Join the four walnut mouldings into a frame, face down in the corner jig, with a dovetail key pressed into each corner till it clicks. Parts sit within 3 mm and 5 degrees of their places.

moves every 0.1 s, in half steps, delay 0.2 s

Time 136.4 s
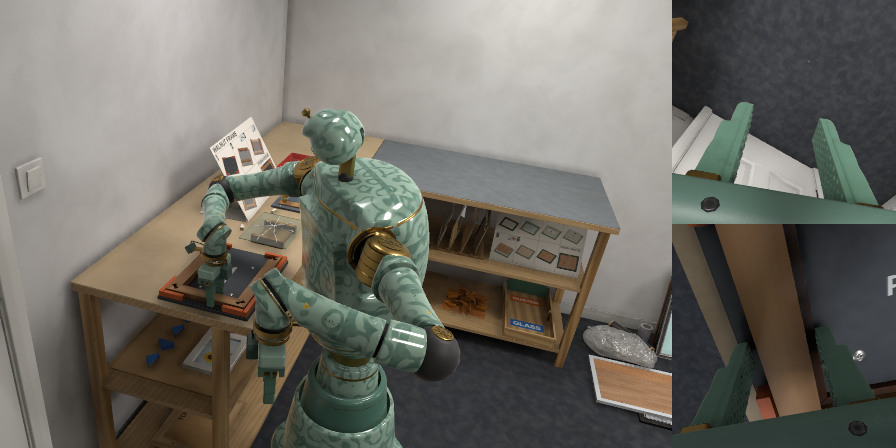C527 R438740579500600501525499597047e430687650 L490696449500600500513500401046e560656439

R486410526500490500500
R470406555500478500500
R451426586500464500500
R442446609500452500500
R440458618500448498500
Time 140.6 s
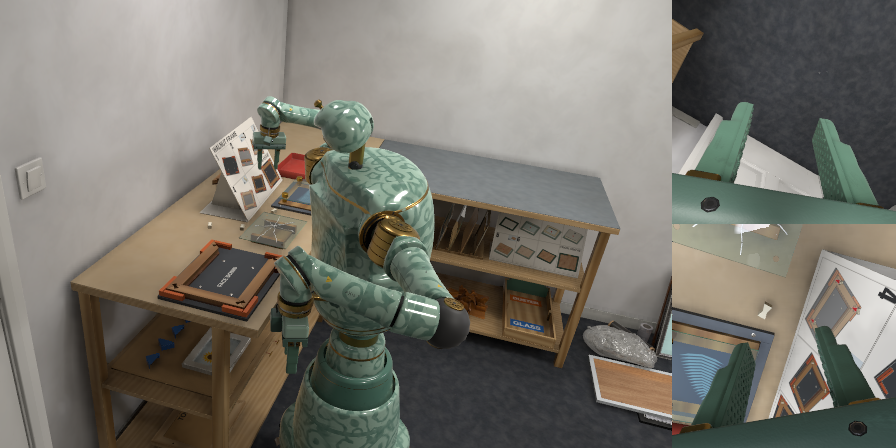C527 R457693722498600509404500474047e529651726 L499696472500600500515500401046e570656463

B473464505
B471462505
B471461505
B470460505
B470460505
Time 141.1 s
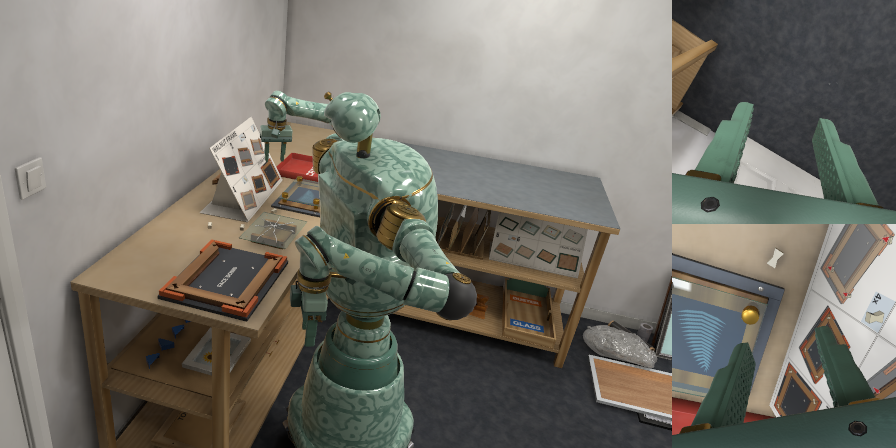C527 R461693744498600509404500472047e533651748 L508696494500600500516500401046e578656487

B469460505
B469459505
B470459505
B470460505
B470461505
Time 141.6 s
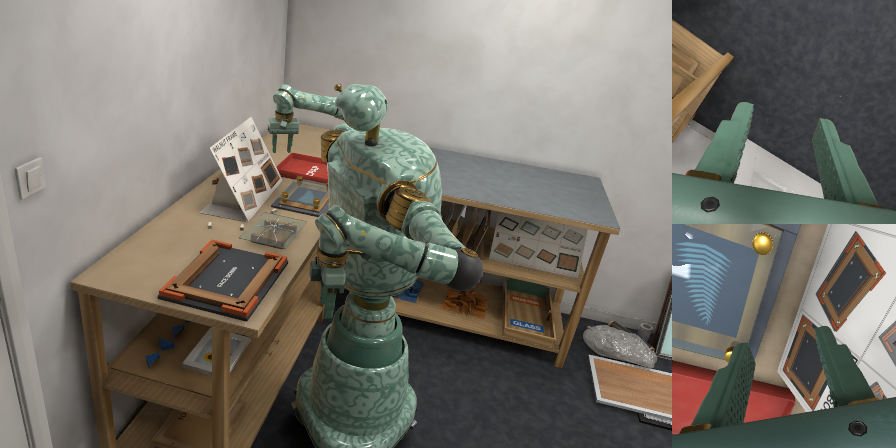C527 R465693769497600509405500470047e537651774 L517696520500600500518500402046e587656514

B471461505
B471462505
B472464505
B474465505
B475467505
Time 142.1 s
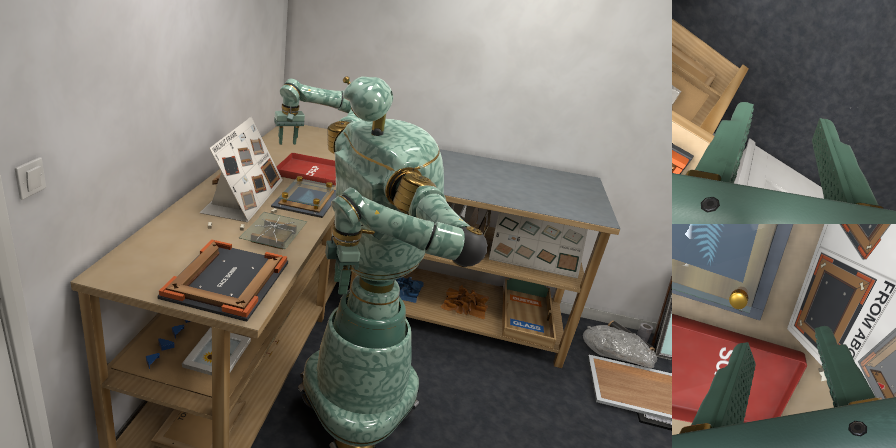C527 R468693793497600509405500468047e540651800 L525696545500600500520500402046e595656540

B476469504
B478471503
B480472503
B481475503
B483478503
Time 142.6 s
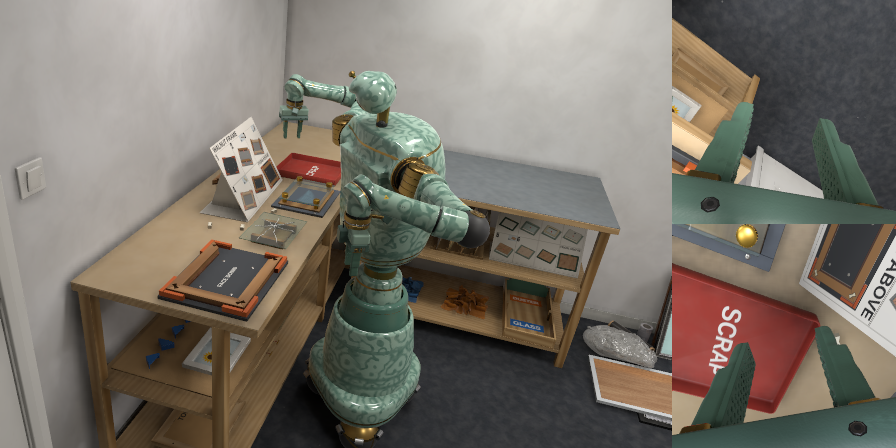C527 R471693813497600508406500467047e543651821 L531696566500600500522500402046e602656562

B486481503
B488484503
B489486502
B492489501
B494493501
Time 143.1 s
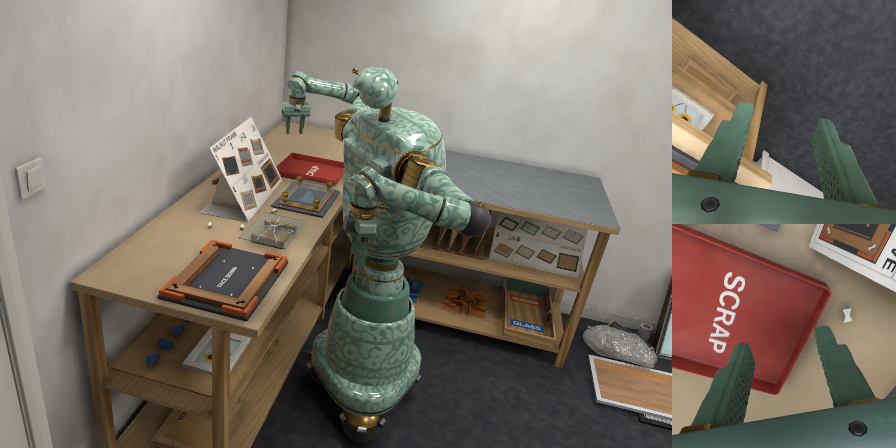C527 R472693826497600508406500466047e544651835 L535696580500600500523500403046e606656576

B496496501
hold
hold
R500500500
hold
